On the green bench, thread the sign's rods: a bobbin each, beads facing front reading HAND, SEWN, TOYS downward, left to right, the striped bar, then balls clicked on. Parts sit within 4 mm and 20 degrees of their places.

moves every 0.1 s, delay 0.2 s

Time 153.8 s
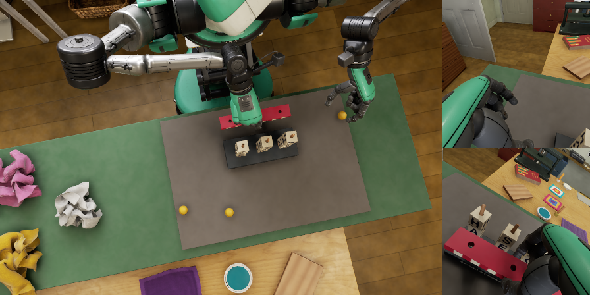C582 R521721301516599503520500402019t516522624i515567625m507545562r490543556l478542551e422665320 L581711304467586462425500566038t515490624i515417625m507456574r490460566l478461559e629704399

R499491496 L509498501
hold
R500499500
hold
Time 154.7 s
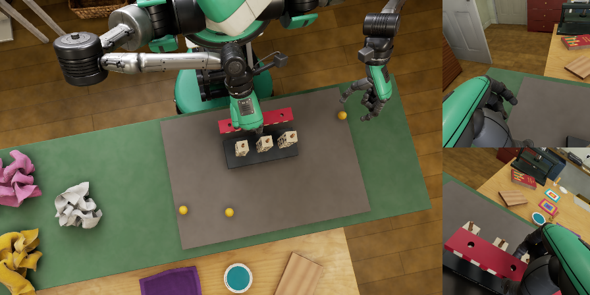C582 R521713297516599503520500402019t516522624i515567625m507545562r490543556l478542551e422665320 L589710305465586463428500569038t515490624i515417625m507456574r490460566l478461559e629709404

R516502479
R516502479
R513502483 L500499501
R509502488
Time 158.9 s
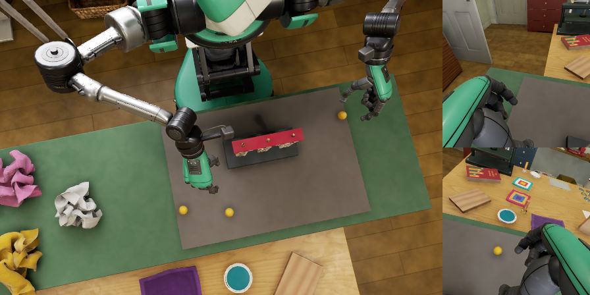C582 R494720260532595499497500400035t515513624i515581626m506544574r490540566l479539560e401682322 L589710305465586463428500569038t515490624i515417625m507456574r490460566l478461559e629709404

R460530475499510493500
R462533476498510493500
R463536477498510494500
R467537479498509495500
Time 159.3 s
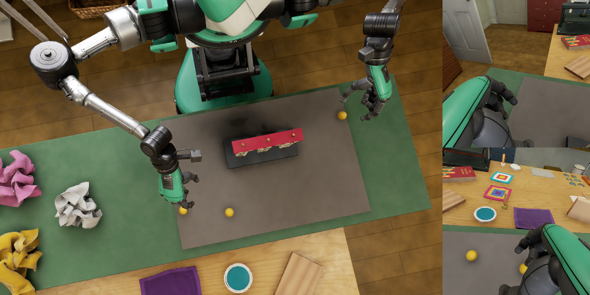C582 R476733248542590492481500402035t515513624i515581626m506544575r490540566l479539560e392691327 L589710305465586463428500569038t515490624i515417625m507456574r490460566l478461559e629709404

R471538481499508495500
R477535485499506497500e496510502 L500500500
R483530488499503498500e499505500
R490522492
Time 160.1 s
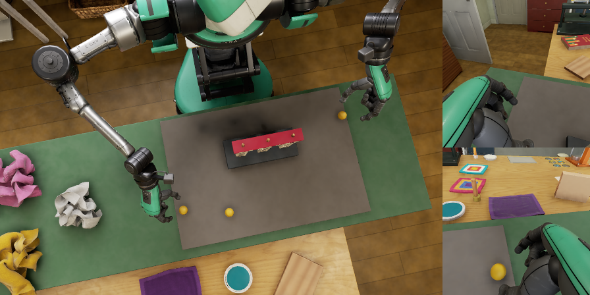C582 R460756236548586484468500405035t515513624i515581626m506544575r490540566l479539560e387701331 L589710305465586463427500569038t515490624i515417625m507456574r490460566l478461559e629709404

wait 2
R504504499t499503500i500497500
R507508498t499505500i500495500
R510512497500500501500t500505500
R511514497t500504500i500494500
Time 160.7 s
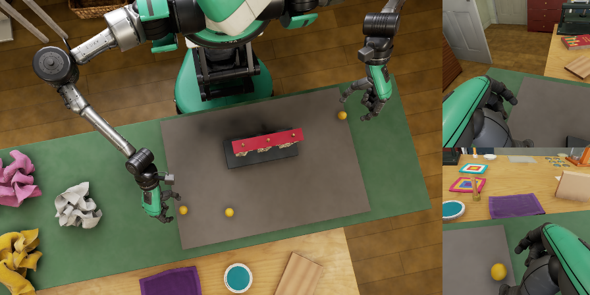C582 R460758236548586484468500405033t515514624i515580626m506544575r490540566l479539560e388701330 L589710305465586463428500569038t515490624i515417625m507456574r490460566l478461559e629709404

R510515497t500504500i500494500
R508513497t500504500i500494500
R505509498t500504500i500494500
R503505499t500504500i500494500
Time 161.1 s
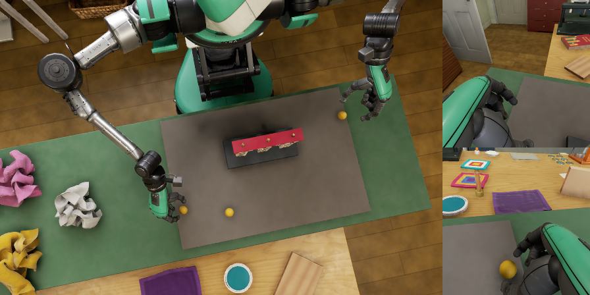C582 R464763234547587484468500405024t515519624i515573626m506544574r490540566l479539560e391702326 L589710305465586463427500569038t515490624i515417625m507456574r490460566l478461559e629709404

Rt500504500i500494500
Rt500505500i500494500
R500500500t500505500i500493500
Rt500502500i500496499
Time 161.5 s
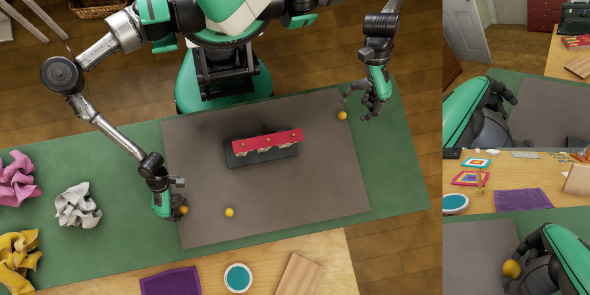C582 R465766234547587484468500405016t515524625i515566626m506544574r490540566l479539560e392702324 L589710305465586463427500569038t515490624i515417625m507456574r490460566l478461559e629709404

Rt500506498i501492497m500500498r500500499l500500499
Rt501511497i502489496m500500497r500500497l500500497
Rt501513497i502489497
Rm500500497r500500497l501500497
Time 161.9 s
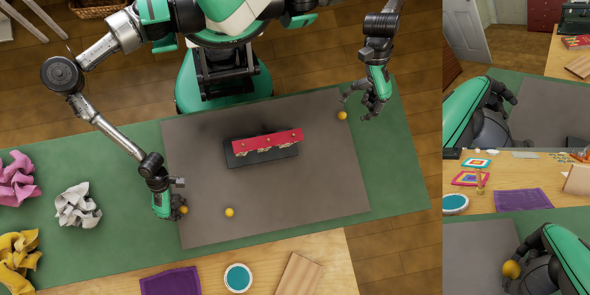C582 R465766234547587484468500405014t515524625i515563625m506544574r490540565l479539559e392702324 L589710305465586463428500569038t515490624i515417625m507456574r490460566l478461559e629709404

Rm500500497r500500497l501501497
Rm500500497
Rm500500497r500500497l500500498
R501496501m500500497r500501497l500500498 L501503501t500498500i500502500
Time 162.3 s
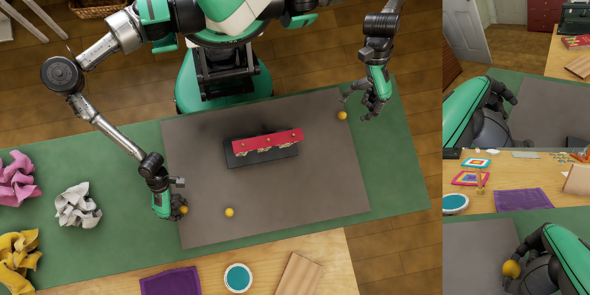C582 R465766234547587484468500405014t515525624i516564626m506544570r490540561l479540555e392702324 L589710305465586463427500569038t515490624i515417625m507456574r490460566l478461559e629709404

R501490501 L504508502t500494500i500506500m500500499r500500499l501500499
R503480504m500500497r500501498l500501498 L509517505500502500500t500499500i500501500m499500500r500501500l501500500
R506471508 L513525508500505500500t500495500i500505500m500500499r500500499l500500499
R511464514m500500497r500501499 L518533510500509500500t500501500i500498500m500500501r500500501l500500501
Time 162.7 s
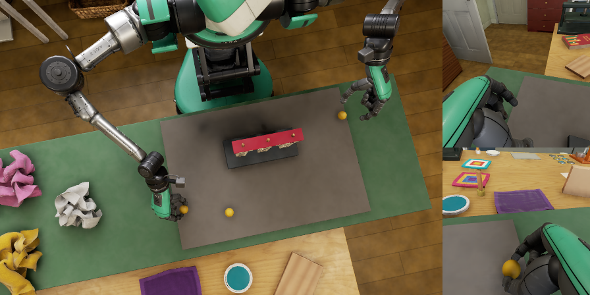C582 R466763234547587484468500405014t515525624i516564626m506544567r490541558l479540553e392702324 L590712305465586463428500569033t515487624i515421625m507456574r490460566l479461559e628710405

R516459521e497489506 L522540511500513499500
R520459527m500501498r500501499l500501499e498486507 L524545512500516499500
R523459530 L524546513500516500500
R525463532 L524546513500516500500
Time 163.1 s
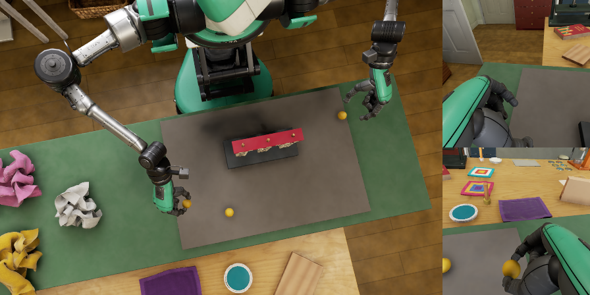C582 R471749241547587483468499405014t515525624i516564626m506544563r490541557l478541552e390699327 L597726309461587469438500579034t515487624i515420625m506456574r490460566l479461560e625721416

R526463533r499501499 L523544512499516500500
R527465534 L520541510499513499500
R527467535 L515535508500509499500e491509511
R528469536 L509527505
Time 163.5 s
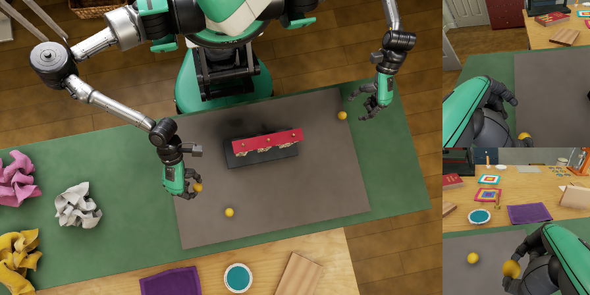C582 R479735252547587483468499405014t515525624i516564626m506545562r490542556l478542551e391694328 L605743314455586477455500589034t515487624i515419625m506456574r490460567l479461560e617729428

R529471537e513477496 L504520503500502500500
R529473537e515475496 L500513501
R529476537
R526481535
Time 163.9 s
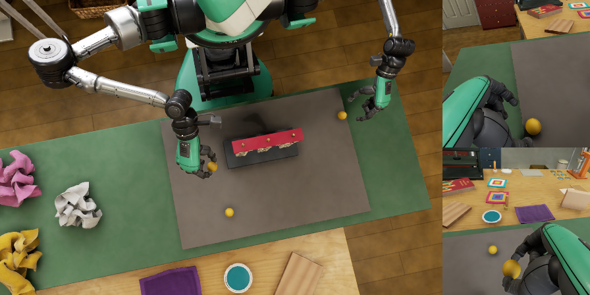C582 R490723266547587483467499405014t515525624i516564626m506545562r490543555l478542551e394686327 L609755317453586481463500593034t515487624i515419625m506456574r490460567l479461560e614731432

R523485530
R518490523
R513493517
R508497510
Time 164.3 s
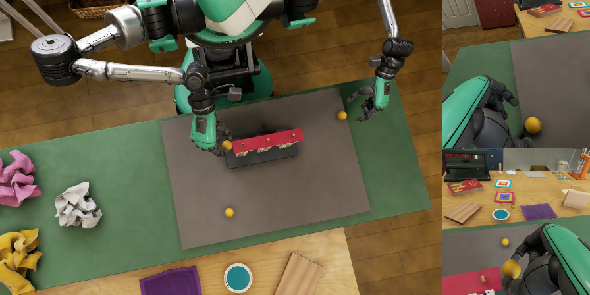C582 R502714281547587483467499405014t515525624i516564626m506545562r490543555l478542551e401677325 L609756317453586481463500593034t515487624i515419625m506456574r490460567l479461560e614732432

R503498504
hold
hold
R504500498 L498504499t500495500i500505500
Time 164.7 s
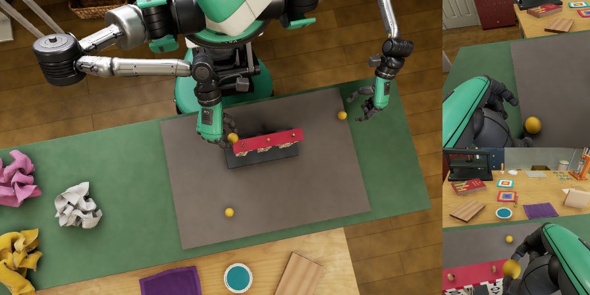C582 R504713285547587483468499405014t515525624i516564626m506545562r490543555l478542551e404674324 L609756317453586481463500593034t515487624i515419625m506456574r490460567l479461560e614732432

R508501497 L495509498
R513502494 L492514497t500495500i500505500
R516502493500500499500 L491516497t500496500i500505500
R515501493e514493494 L491516497t500496500i500505500
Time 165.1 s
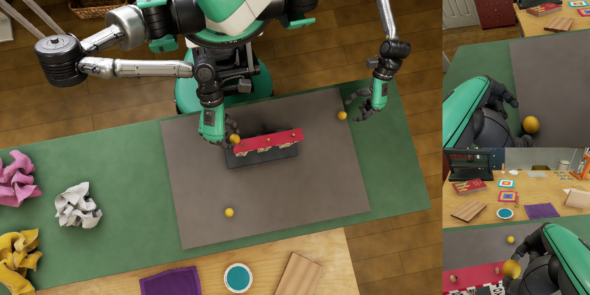C582 R506713284547587484468500405014t515525624i516564626m506545562r490543555l478542551e406674323 L608759316453586481463500593028t515483624i515423625m506456574r490460567l479461560e614731432

R511501495 L492514497t500496500i500505500
R506502497 L494510498t500496500i500505500e500502498
R502505499 L497506499t500496500i500505500
R500505500 L499502499500500500500t500496500i500505500
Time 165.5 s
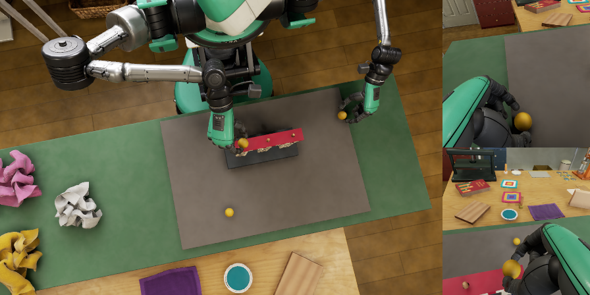C582 R511713282547586484468500405014t515525624i516564626m506545562r490543555l478542551e411672321 L605764315453586481463500593022t515479624i515428625m506456574r490460567l479461560e615730432

R499506501 Lt500495500i500505500
R499506501 Lt500495500i500505500
R500506500 Lt500498499i500502499
R500505500 Lt500494498i501506498m500500498r500500498l500500499
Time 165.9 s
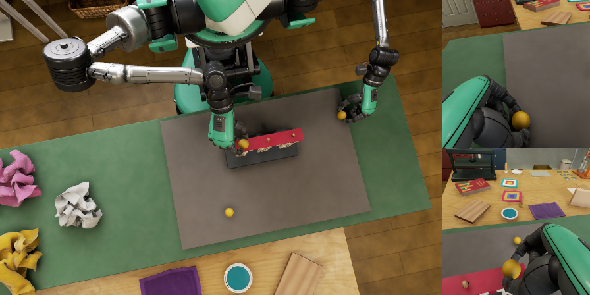C582 R512716282548586484468500405014t515525624i516564626m506545562r490543555l478542551e412672320 L604766315453586482464500593015t515475625i515434626m506456574r490460567l479461560e615731432

R500505500 Lt500490497i501510497m500500497r500500497l501500497
R500503500 Lt500489497i501511497m500500497
Lm500500497r500500497l501499497
Lt501489498m500500497r500500497l501500497
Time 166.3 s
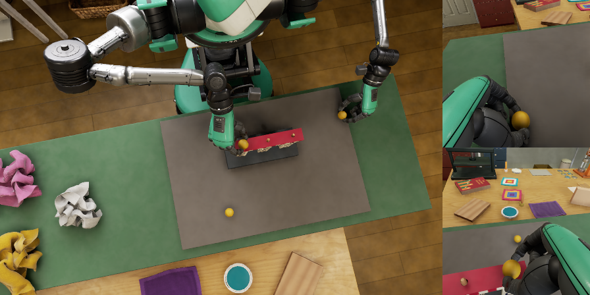C582 R512718282548586484468500405014t515525624i516563626m506545562r490543555l478542551e412673319 L604766315453586482463500593013t515474624i515435625m506456572r490460564l479461558e615731432

Lm500500497r500500497l500500498
Lm500500497r500500497l500500498
R500500500t501506499i500495499
Rt500501500i500499500 Lm500500497r500499497l500499498
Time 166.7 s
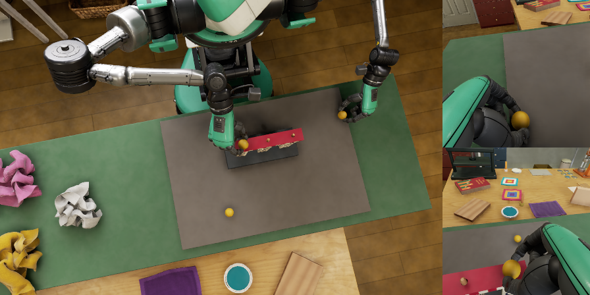C582 R512718282548586484468500405014t515525624i516563626m506545562r490543555l478542551e412673319 L604766315453586482463500593013t515474624i515435625m507456569r490460561l479461555e615731432

R500501500t500499500i500501500
Rt500498500i500501500 Lm500500497r500499498l500499498
R500499500t500498500i500502500
R500496500t500497500i500503500 Lm500499498r500499498l500499499
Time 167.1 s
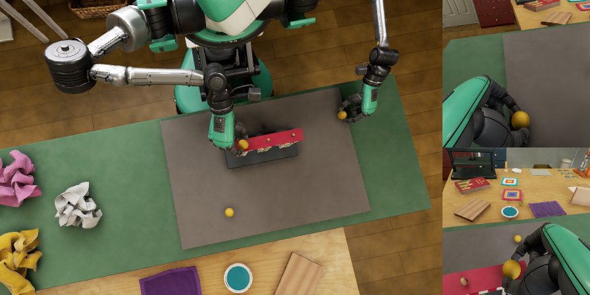C582 R512719282548586484468500405017t515524625i516565626m506545562r490543555l478542551e412673319 L604766315453586482463500593013t515474624i515435625m507456565r490459558l479460553e615731432

R500492501t500496500i500506500m500499504r500500503l501498502
R501489502t500499500m500498507r500499504l501497503
R501490502t500501500m500499508r500498507l500498505 Lr499498499
Rm500500507r500499504l500499504
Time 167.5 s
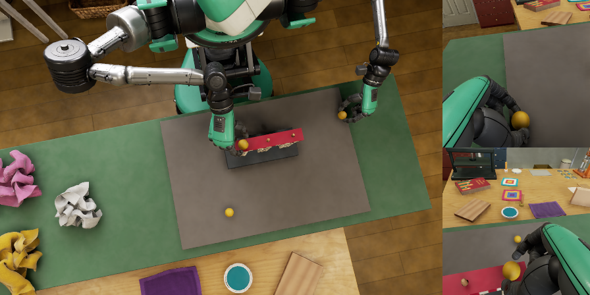C582 R512717282548586484468500405021t515521625i516568626m506545563r490542556l478541551e412673320 L604766315453586482463500593013t515474624i515435625m507455563r490458556l478459551e615731432

Rm500500505
Rm500500502r500500502l501500502
Rm500500501
R500499500t500504500i500495500m500500501r500499504l501500503
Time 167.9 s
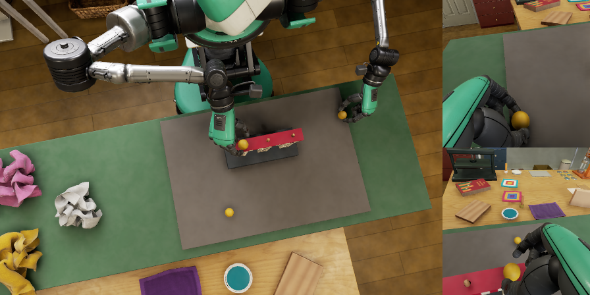C582 R512715282548586484468500405021t515522625i516572626m506543573r490541562l478539557e412672320 L604766315453586482463500593013t515474624i515435625m507455563r490457556l478459551e615731432

R500497500t500506500i500493500
R500496500t500506500i500493500
R500496500t500505500i500493500
R500497500t500505500i500492500
Rt499505500i500492500
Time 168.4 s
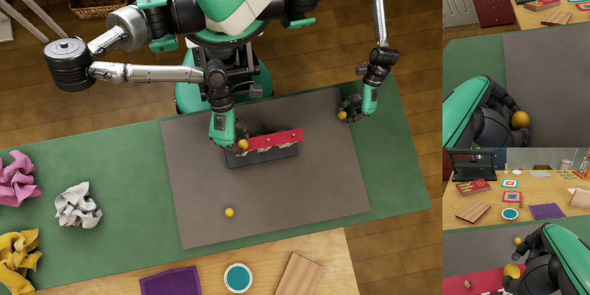C582 R512714282548586484468500405014t515526625i516567626m506543574r490540566l479539560e412672320 L604766315453586482463500593013t515474624i515435625m507455563r490457556l478459551e615731432

Rt500505499i501492499
Rt500505500i501492499
Rt500505500
Rt500504500
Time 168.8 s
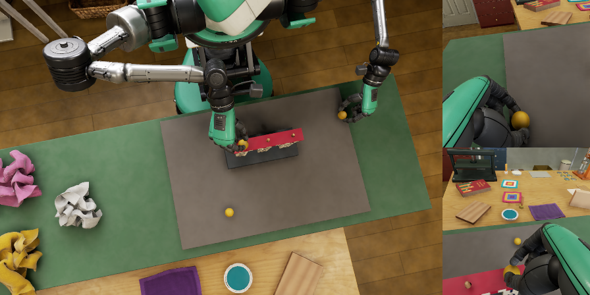C582 R512713282548586484468500405004t515532625i516558626m506543574r490540566l479539560e412672320 L604766315453586482463500593013t515474624i515435625m507455563r490457556l478459551e615731432

R499501501t500505500
R499503501t500505500i500499500
R500506500t500505500
R500507500t500506498i501494498r500500499
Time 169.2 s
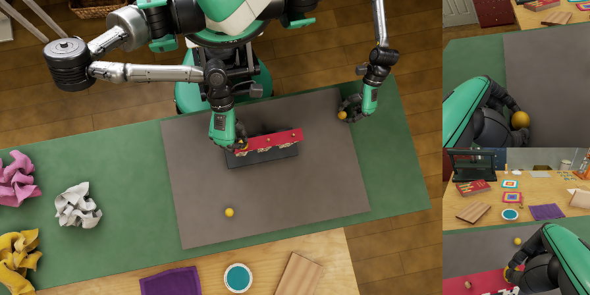C582 R512713282548586484468500405000t515537625i517551625m506543574r490540566l479539560e412672320 L604766315453586482463500593013t515474624i515435625m507455563r490457556l478459551e615731432

R500510500t501508497i502491497m500500499r500500498l500501498
R500511500m500500498
R501511500m500500497r500501498
Rl500500499
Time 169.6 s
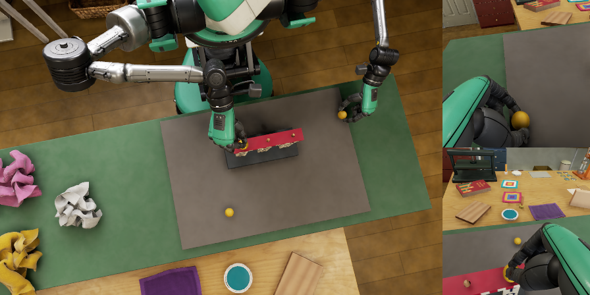C582 R512715282548586483468499405000t515539625i517552626m506543574r490540566l479539560e412672320 L604766315453586481463500593013t515474624i515435625m507455563r490457556l478459551e615731432

hold
hold
R502507499t499506498i500494498
R502503499t499497499i499505500m500500501r500500501l501500501
R502501499t498487500i497517501m500500503r500500502
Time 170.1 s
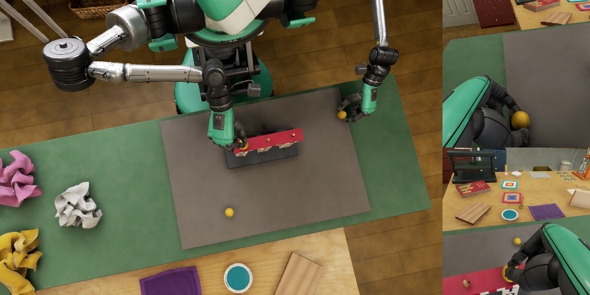C582 R512715282548586482467499405000t517539625i518551626m506543571r490541564l478539557e411673320 L604766315453587481463500593013t515474624i515435625m507455563r490457556l478459551e615731432

R501499500t499484500i498518500l500500502
Rt499487500i498521498
Ri499510499r500499501
Ri499504500
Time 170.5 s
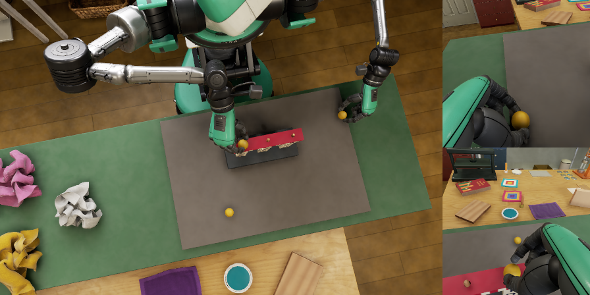C582 R512715282548586484468500405013t515526625i516565626m506543574r490541565l479539559e412673320 L604766315453587482463500593013t515474624i515435625m507455563r490457556l478459551e615731432

R500501500i500499500
R500503500
R500504500
R500506500e501498501
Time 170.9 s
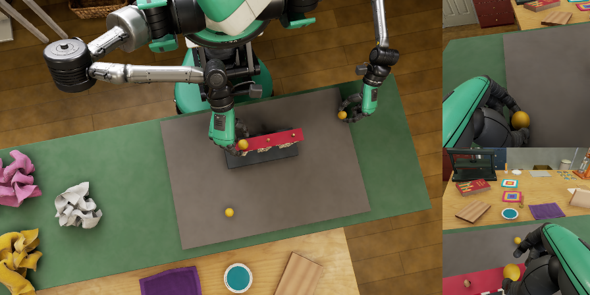C582 R512715282548586484468500405021t515522624i515572625m506543574r490540566l478539560e412672320 L604766315453586481463500593013t515474624i515435625m507455563r490457556l478459551e615731432

R500507500
R500508500
R500508500
hold
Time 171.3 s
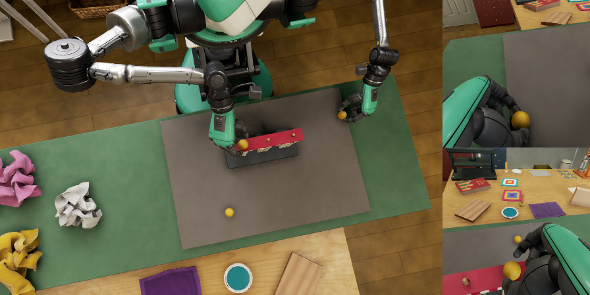C582 R512717282548586483468500405021t515522624i515572625m506543574r490540566l478539560e412672320 L604766315453586481463500593013t515474624i515435625m507455563r490457556l478459551e615731432

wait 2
R500500500t500503500i500498500
R500501500t500505500i500496500
Ri500496500
Rt500504500i500496500
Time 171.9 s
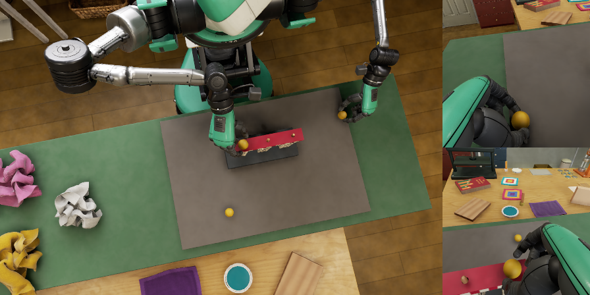C582 R512719282548586484468500405021t515522624i515572625m506543574r490540566l478539560e412673319 L604766315453586482463500593013t515474624i515435625m507455563r490457556l478459551e615731432

Rt500499500i500496500
Ri500496500
Rt500501500i499500500
Rt501506499i501496499r500500499
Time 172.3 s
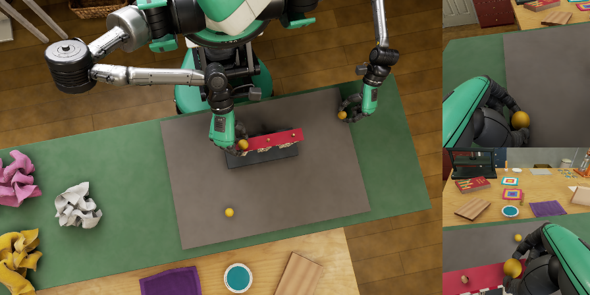C582 R512719282548586484468500405015t515525625i515567625m506543574r490540566l478539560e412673319 L604766315453586481463500593013t515474624i515435625m507455563r490457556l478459551e615731432

Rt501511498i501492498m500500497r500500497l501500498
R500498500t501513497i501489497
Ri501490497m500500497r500500497l501501497
R500497500t501512497i501489497m500500497r500500497
Ri502490497m500500497r500500497l501500498
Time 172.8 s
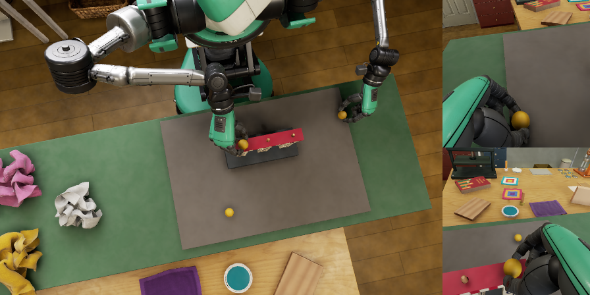C582 R512719282548586484468500405013t515527624i515565625m506544571r490540564l479540558e412673319 L604766315453586482463500593013t515474624i515435625m507455563r490457556l478459551e615731432

Rm500500497r500500497l500500498
Rm500500497r500500497l500500498
hold
Rt502510498i500492498m500500497r500501497l500501498
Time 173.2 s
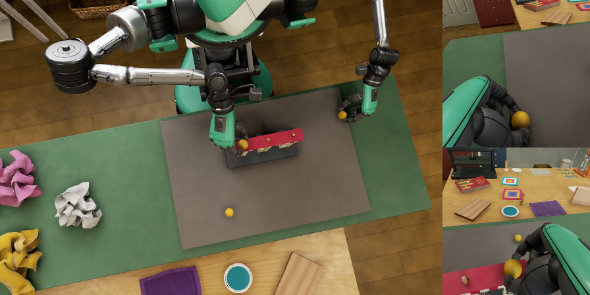C582 R512719282548586484468500405013t514527624i516565625m507544568r490540560l479540555e412673319 L604766315453586482463500593013t515474624i515435625m507455563r490457556l478459551e615731432

Rt501505499i500496499m500500499r500500499l500500499 L499496500
R499501500t500499500i501500500m500500501r500500501l500500501 L499490500
R499502500t500499500i501501500 L495481498
Rt500498500i500502500 L490473496
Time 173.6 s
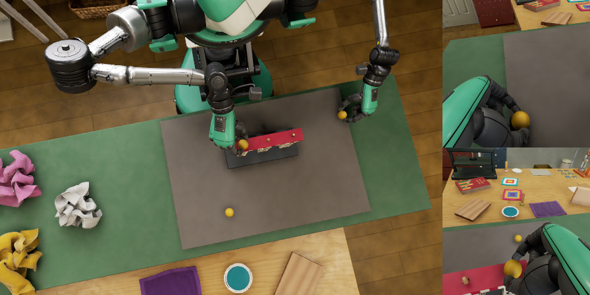C582 R512719282548586483468500405012t514527624i515565625m507544565r490540558l478541553e412673319 L604766315453586481463500593013t515474624i515435625m507455563r490457556l478459551e615731432

Rt500498500i500502500m500500501 L481466492e509495487
Rt500498500i500503500 L473463488500499500500e513492481
Rt500492500i499509500m500500503r500500502l500500502 L466462485500498500500e517486476
Rt500488500i499512500m500500505r500501503 L463464484501498500500e519482470
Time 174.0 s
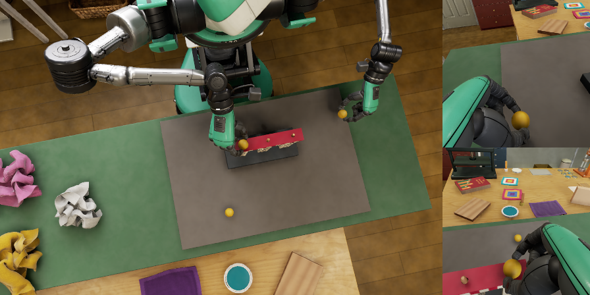C582 R512719282548586484468500405016t514524624i516567625m507544567r490540559l478541554e412673319 L599754313453587481463500593013t515473624i515436625m507455563r490457556l478459551e617729429

R500496500t501490500m500500505r500500504 L463463483500498500500e518479466
R501490500t501495500i500506500m500500504r500501503l500500502 L463462483500498500500e518474464
R503486497r500500502 L463463484500498500500
R507484490r500500502 L463464484500498501500
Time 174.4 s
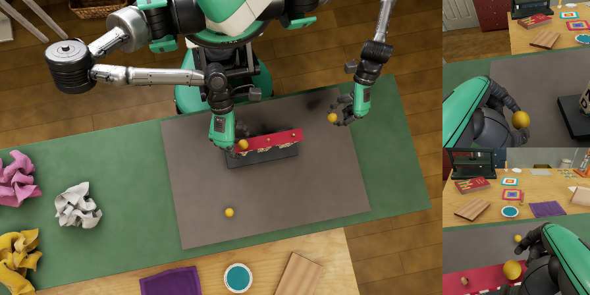C582 R512718282548586484468500405033t515513624i515579625m507543572r490540563l478540556e412673319 L584739305454587480460500592013t515473624i515436625m507455563r490457556l478459551e624722417

R512487480l500500501 L464464483500497501500
R517495471l501499502 L465466484
R517505464r500500501 L468469486500498500500
R513515458e518506487 L473473488t500489497
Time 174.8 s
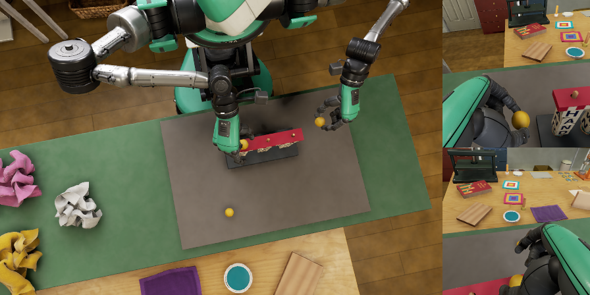C582 R516713277547587484468500405035t515513624i515581625m507543574r490540565l478540558e415671319 L570724299455587479457500590013t515473624i515436625m507455563r490457556l478459551e629709401

R505524455 L479479491
R497529455 L485484494
R490533457 L491490496e498488494
R485536460
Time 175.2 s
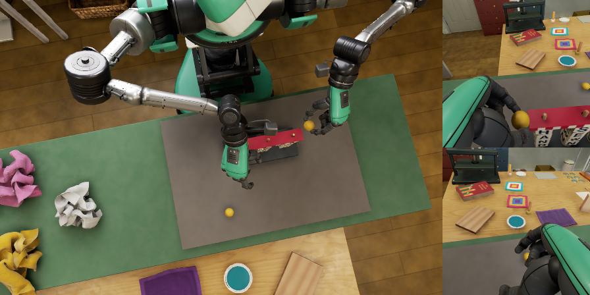C582 R520718262547587484468500405035t515513624i515581625m507543574r490540566l479539560e422674313 L560715294455587478456500590012t514473624i515435625m507455563r490457556l478459551e628696388

R479538463 Lt501492498i502508498
R474539468 Lt501495499i501505499
R470539473 Lt501496499i501504499m500500501r500501502l501500501
R467538479 Lm500501502l501500502
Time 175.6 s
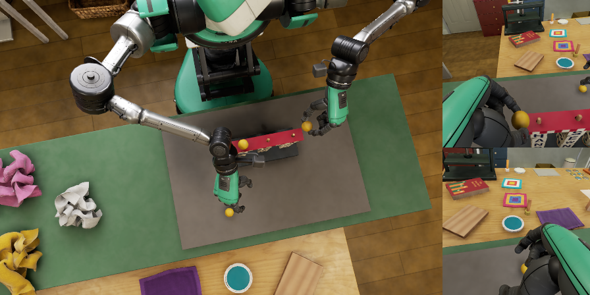C582 R514734244548587484468500405035t515513624i515581625m507543574r490540566l479539560e421682309 L558712293455587478456500590013t514473624i516435625m507455563r490457556l478459551e627693386

R469535485e484515503 Lm500501503r500501503
R475531489 Ll500501501
R483524492
R491520495
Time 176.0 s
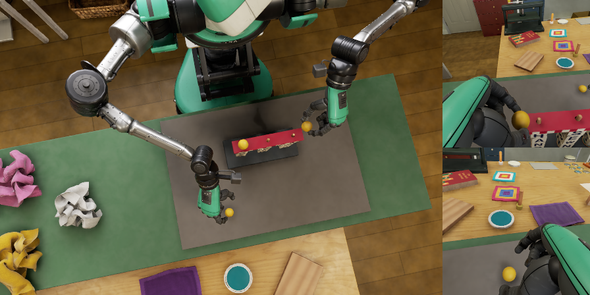C582 R502749236548586484468500405035t515513624i515581625m507543574r490540566l479539560e414690309 L558712293455587478456500590013t515474624i516435625m507456565r490458558l479459553e627693386

R496512497
R499506499
hold
hold
